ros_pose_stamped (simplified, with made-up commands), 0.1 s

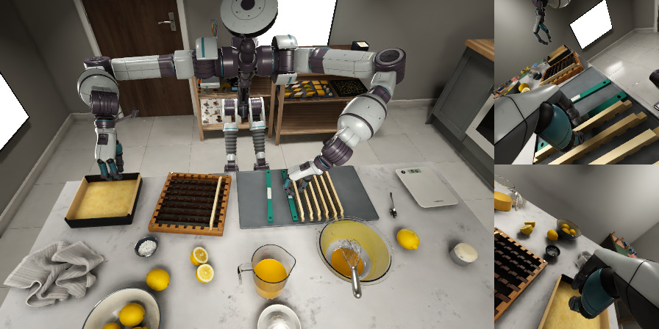R 649 -539 178, 0 -1 -100, 99 -14 0, 15, tips 21 40 153, 30 75 154, 6 76 155. L 683 144 39, 0 0 -100, 3 100 0, 13, tips 21 -41 154, 30 -75 155, 6 -75 154. Base. Camera 1414 -140 913, -71 8 -70, 10 99 0
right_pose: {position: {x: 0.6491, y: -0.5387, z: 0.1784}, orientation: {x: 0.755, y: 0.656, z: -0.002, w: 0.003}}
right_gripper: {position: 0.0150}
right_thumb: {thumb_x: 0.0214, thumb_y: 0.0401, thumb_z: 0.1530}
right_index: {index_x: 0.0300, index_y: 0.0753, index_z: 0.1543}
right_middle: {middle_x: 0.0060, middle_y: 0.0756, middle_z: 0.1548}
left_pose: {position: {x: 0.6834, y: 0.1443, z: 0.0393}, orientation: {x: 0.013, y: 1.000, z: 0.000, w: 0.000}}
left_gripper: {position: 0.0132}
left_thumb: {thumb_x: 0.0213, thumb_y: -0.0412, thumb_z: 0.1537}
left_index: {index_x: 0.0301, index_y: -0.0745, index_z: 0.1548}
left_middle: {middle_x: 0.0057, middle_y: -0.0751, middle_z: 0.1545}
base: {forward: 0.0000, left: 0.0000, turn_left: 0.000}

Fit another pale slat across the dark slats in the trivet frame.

right_pose: {position: {x: 0.6490, y: -0.5386, z: 0.1785}, orientation: {x: 0.755, y: 0.656, z: -0.002, w: 0.003}}
right_gripper: {position: 0.0145}
right_thumb: {thumb_x: 0.0212, thumb_y: 0.0401, thumb_z: 0.1529}
right_index: {index_x: 0.0300, index_y: 0.0754, index_z: 0.1543}
left_pose: {position: {x: 0.6839, y: 0.1457, z: 0.0393}, orientation: {x: 0.013, y: 1.000, z: 0.000, w: 0.000}}
left_gripper: {position: 0.0000}
left_thumb: {thumb_x: 0.0212, thumb_y: -0.0463, thumb_z: 0.1536}
left_index: {index_x: 0.0301, index_y: -0.0703, index_z: 0.1547}
left_middle: {middle_x: 0.0057, middle_y: -0.0701, middle_z: 0.1545}
base: {forward: 0.0001, left: 0.0001, turn_left: 0.000}
